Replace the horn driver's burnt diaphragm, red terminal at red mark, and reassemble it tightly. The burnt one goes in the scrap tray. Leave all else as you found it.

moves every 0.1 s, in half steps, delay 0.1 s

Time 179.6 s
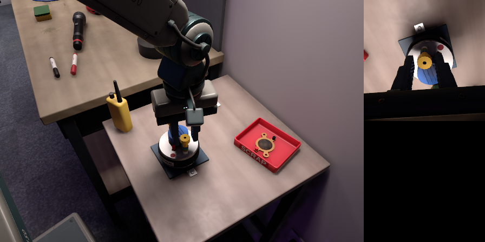C546 R501602338500600500407500464029e449488294

R500500500500400500500e518512466
R500500500500436500500
R500500500
hold
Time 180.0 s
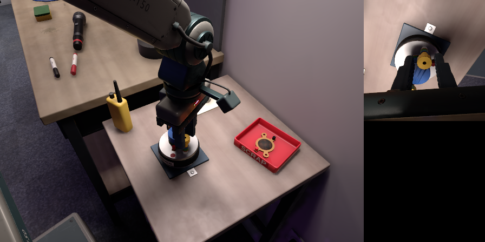C546 R501602338500600500450500414029e452490288

hold
R500500500500546500471
R500500500500592500500
R500498500500610500500
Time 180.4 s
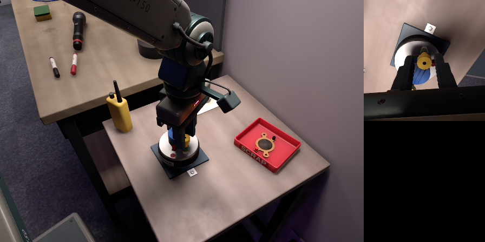C546 R501602338500600500440500420027e452490289

R500500500500612500500
R500500502500612500500
R500500502500608500500
R500500502500594500500
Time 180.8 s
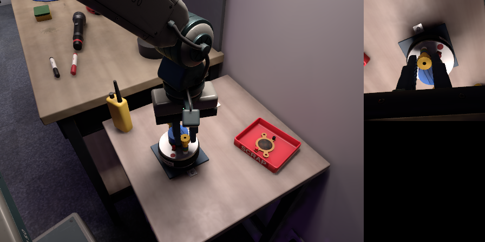C546 R501602338500600500401500490020e448487296

R500500502500578500500
R500500502500564500500
R502500502500556500500
R502500500500552500500
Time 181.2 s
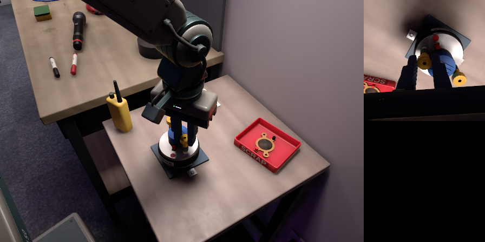C546 R501602338500600500412500548020e445486301

R502500500500550500500
R502500500500550502500
R502500502500550502500
R502500502500550500500
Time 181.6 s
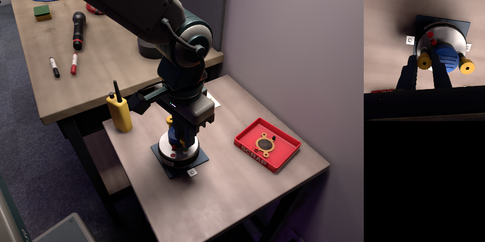C546 R501602338500600500436500577020e444486304

R502500502500550500500
R502500500500552500500
R502500500500552500500e498500504
R502500500500550500500
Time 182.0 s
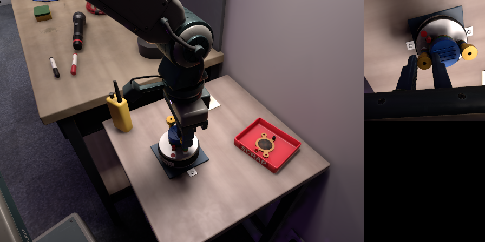C546 R501602338500600500474500597020e442486307

R502500500500550500500
R502500500500550500500
R502500500500550500500
R502500500500550500500
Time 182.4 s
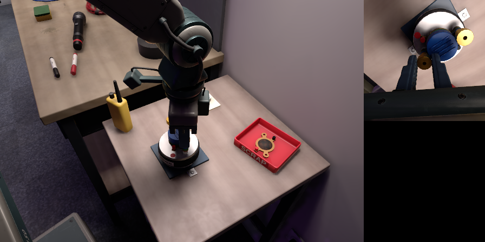C546 R501602338500600500507500600020e442486308

R502498500500550500500
R502498500500550500500
R502498500500550500500
R502498500500538500500
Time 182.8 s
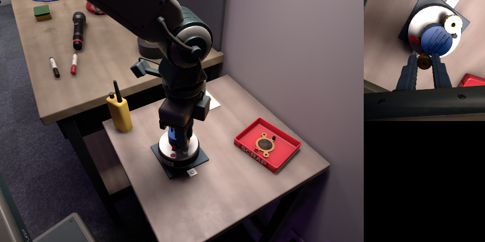C546 R501602338500600500542500591020e440486311

R502498500500524500500
R502498500500518500500
R500500500500494500500
hold
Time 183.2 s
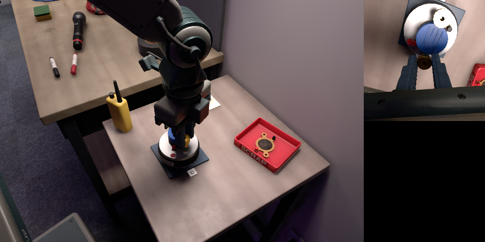C546 R501602338500600500561500580020e440486312

hold
hold
hold
R500500500500510500500
R500500500500522500500
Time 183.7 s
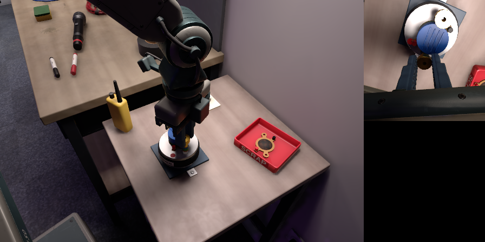C546 R501602338500600500556500583020e440486312

R500500500500520500500
hold
hold
R500500500500502500515
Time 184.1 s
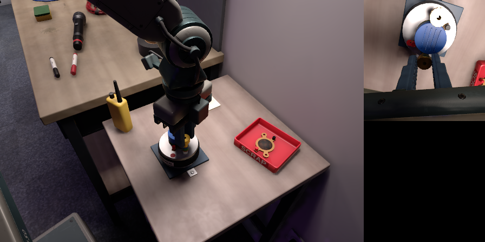C546 R501602338500600500564500576020e439486313

hold
hold
hold
hold
hold
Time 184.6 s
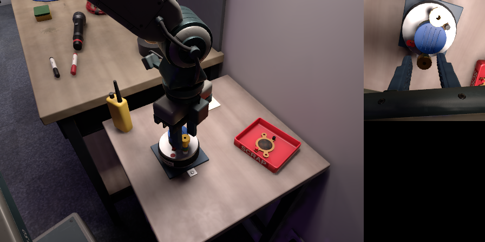C546 R501602338500600500565500576035e439486313

R500484500500500500535
R500468500
R498448498
R495436495
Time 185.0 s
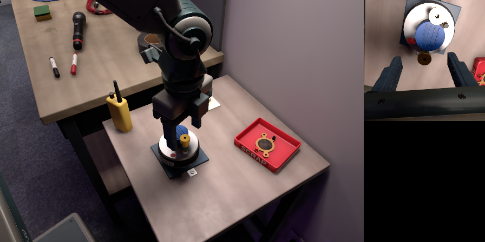C546 R501598338500600500565500576070e438485312

R479432487
R464440478
R455452470
R453464468
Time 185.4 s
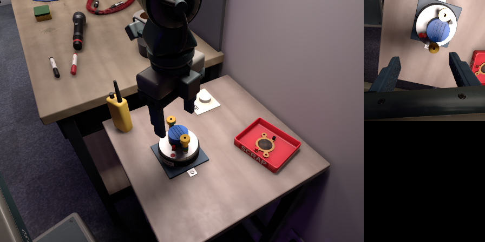C546 R495585335500600500565499576070e428479307

R463476473
R474486483
R487494492
R496498498
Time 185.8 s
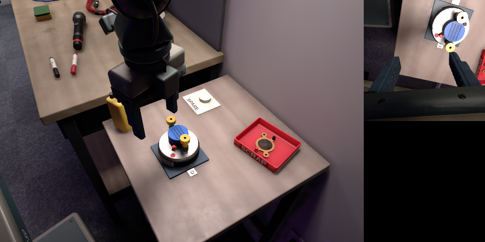C546 R488580330500600500565500576070e419475302

hold
hold
hold
hold
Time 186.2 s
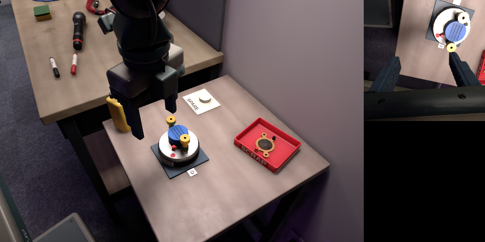C546 R488580330500600500565500576070e419475301

hold
hold
hold
hold
